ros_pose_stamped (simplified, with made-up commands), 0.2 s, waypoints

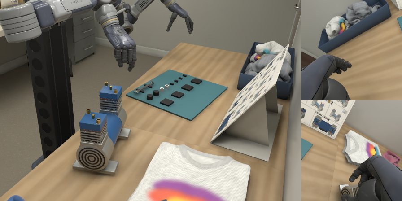R 400 -203 1015, 0 0 -100, 94 -33 0, 16, tips 15 25 124, 15 69 126, 6 44 74, -10 41 66, -21 40 59. L 374 448 974, 0 0 -100, -97 -26 0, 96, tips 15 12 123, 21 -106 124, 4 -106 125, -13 -107 122, -28 -104 102. Base. Camera 857 -1070 1425, -33 81 -49, 91 40 5
right_pose: {position: {x: 0.4000, y: -0.2028, z: 1.0155}, orientation: {x: 0.817, y: 0.577, z: 0.000, w: 0.003}}
right_gripper: {position: 0.0160}
right_thumb: {thumb_x: 0.0147, thumb_y: 0.0252, thumb_z: 0.1241}
right_index: {index_x: 0.0150, index_y: 0.0690, index_z: 0.1257}
right_middle: {middle_x: 0.0062, middle_y: 0.0435, middle_z: 0.0738}
right_ring: {ring_x: -0.0102, ring_y: 0.0406, ring_z: 0.0662}
right_little: {little_x: -0.0210, little_y: 0.0396, little_z: 0.0593}
left_pose: {position: {x: 0.3744, y: 0.4476, z: 0.9744}, orientation: {x: -0.793, y: 0.609, z: -0.001, w: 0.001}}
left_gripper: {position: 0.0960}
left_thumb: {thumb_x: 0.0151, thumb_y: 0.0120, thumb_z: 0.1231}
left_index: {index_x: 0.0211, index_y: -0.1057, index_z: 0.1242}
left_middle: {middle_x: 0.0040, middle_y: -0.1062, middle_z: 0.1253}
left_ring: {ring_x: -0.0125, ring_y: -0.1069, ring_z: 0.1215}
left_little: {little_x: -0.0281, little_y: -0.1044, little_z: 0.1022}
base: {forward: 0.0000, left: 0.0000, turn_left: 0.000}

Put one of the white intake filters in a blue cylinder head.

right_pose: {position: {x: 0.4085, y: -0.1540, z: 1.0010}, orientation: {x: 0.791, y: 0.612, z: 0.000, w: 0.003}}
right_thumb: {thumb_x: 0.0146, thumb_y: 0.0254, thumb_z: 0.1241}
right_index: {index_x: 0.0148, index_y: 0.0684, index_z: 0.1256}
right_middle: {middle_x: 0.0062, middle_y: 0.0437, middle_z: 0.0737}
right_ring: {ring_x: -0.0102, ring_y: 0.0407, ring_z: 0.0664}
right_little: {little_x: -0.0214, little_y: 0.0396, little_z: 0.0586}
left_pose: {position: {x: 0.3742, y: 0.4474, z: 0.9743}, orientation: {x: -0.793, y: 0.609, z: -0.001, w: 0.000}}
base: {forward: -0.0001, left: 0.0000, turn_left: 0.000}
